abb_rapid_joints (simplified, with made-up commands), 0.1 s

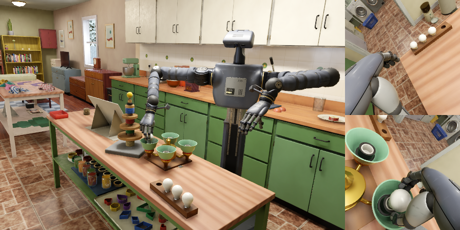R joints 70 95 -100 116 -122 28 -150, 417 -436 143, 0 0 -100, 99 14 0, 52, tips 15 13 124, 24 80 125, 6 80 125, -10 40 66, -21 39 60. L joints 107 47 -107 104 83 -49 28, 573 142 317, 0 0 -100, -83 56 0, 96, tips 15 22 117, 21 -116 118, 4 -117 119, -12 -117 116, -28 -112 97. Torso joints 746. Base. Camera 1722 190 663, -91 -34 -26, -36 93 3
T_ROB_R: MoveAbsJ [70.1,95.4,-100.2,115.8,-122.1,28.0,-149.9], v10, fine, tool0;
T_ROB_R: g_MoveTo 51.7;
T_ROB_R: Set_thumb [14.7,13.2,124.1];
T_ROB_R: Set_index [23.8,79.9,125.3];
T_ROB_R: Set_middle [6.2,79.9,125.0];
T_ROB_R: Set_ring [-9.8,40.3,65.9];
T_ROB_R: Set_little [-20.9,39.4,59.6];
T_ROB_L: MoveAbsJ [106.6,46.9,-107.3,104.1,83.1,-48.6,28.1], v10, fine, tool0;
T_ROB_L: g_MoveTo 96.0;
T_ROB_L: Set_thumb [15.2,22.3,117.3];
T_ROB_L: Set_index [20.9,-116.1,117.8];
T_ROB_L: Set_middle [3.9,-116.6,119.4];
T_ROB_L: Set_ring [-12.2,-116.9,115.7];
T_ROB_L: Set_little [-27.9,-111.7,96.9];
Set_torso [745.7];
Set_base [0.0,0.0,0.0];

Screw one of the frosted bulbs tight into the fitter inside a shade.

T_ROB_R: MoveAbsJ [69.4,95.6,-99.4,114.6,-115.5,26.0,-159.0], v50, fine, tool0;
T_ROB_R: g_MoveTo 42.3;
T_ROB_R: Set_thumb [14.7,18.2,124.1];
T_ROB_R: Set_index [23.8,74.9,125.3];
T_ROB_R: Set_middle [6.2,74.9,125.0];
T_ROB_R: Set_little [-20.7,39.4,59.8];
T_ROB_L: Set_thumb [15.9,22.3,116.9];
T_ROB_L: Set_index [20.9,-116.5,118.0];
T_ROB_L: Set_middle [3.9,-116.6,119.3];
T_ROB_L: Set_little [-28.4,-113.3,95.2];
